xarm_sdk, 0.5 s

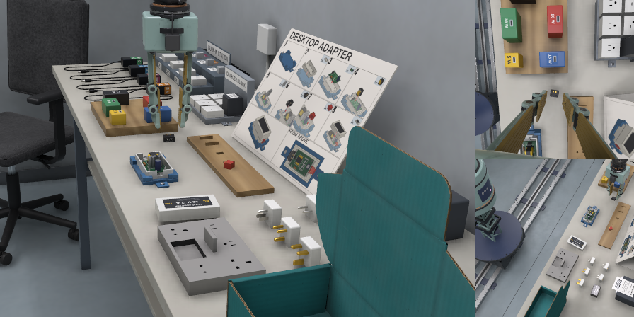R 892 336 63, 0 0 -100, 99 -16 0, 44. Camera 493 -1105 525, 35 87 -35, 93 -36 4
arm.set_servo_cartesian([891.6, 335.8, 62.8, 180.0, -0.1, 80.5])
arm.set_gripper_position(213)

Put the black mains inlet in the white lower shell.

arm.set_servo_cartesian([890.1, 336.7, 34.5, 180.0, -0.1, 80.5])
